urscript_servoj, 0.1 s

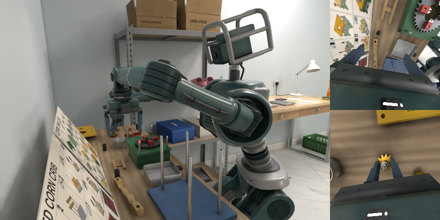R joints 89 30 -102 28 -66 68 -42, 684 -355 40, 28 20 -94, 59 -81 0, 30. L joints 120 32 -106 95 -65 88 -1, 460 129 201, 0 -1 -100, -87 -50 0, 110. Torso joints 304. Base. Camera 230 886 455, 9 -97 -22, -100 -9 -2
servoj([1.5447, 0.5161, -1.7748, 0.4823, -1.1545, 1.1794, -0.7330]) # right
rq_move(184) # right
servoj([2.0902, 0.5623, -1.8556, 1.6612, -1.1361, 1.5363, -0.0216]) # left
rq_move(0) # left
set_torso([0.304])
set_base([0.000, 0.000, 0.0000])

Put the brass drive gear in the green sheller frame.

rq_move(254) # right
set_base([0.000, 0.000, 0.0002])
